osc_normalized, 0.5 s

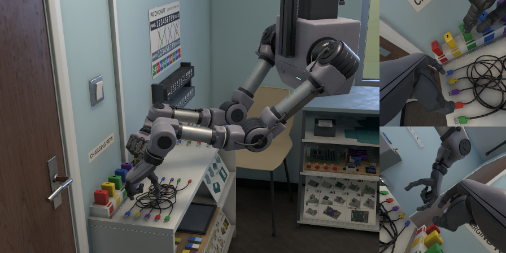R 668 31 136, 53 56 -64, 8 72 69, 6, tips 21 28 125, 22 65 125, 5 34 76, -11 32 67, -26 33 61. L 665 160 77, -14 4 -99, -95 28 15, 47, tips 15 -4 123, 24 -88 124, 5 -44 75, -11 -40 67, -27 -37 60. Base. Camera 841 1479 785, -23 -91 -34, -97 25 -3

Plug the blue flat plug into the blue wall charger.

[0.000, 0.000, 0.000, 0.000, 0.000, 0.000, 0.86, 0.000, 0.000, 0.000, 0.000, 0.000, 0.000, 0.000, 0.000, 0.000, 0.000, 0.000, 0.000, 0.000, 0.000, 0.000, 0.021, -0.004, -0.146, 0.000, 0.003, 0.013, 0.04, 0.000, 0.000, 0.000, 0.000, 0.000, 0.000, 0.000, 0.000, 0.000, 0.000, 0.000, 0.000, 0.000, 0.000, 0.000, 0.000, 0.000, 0.000]
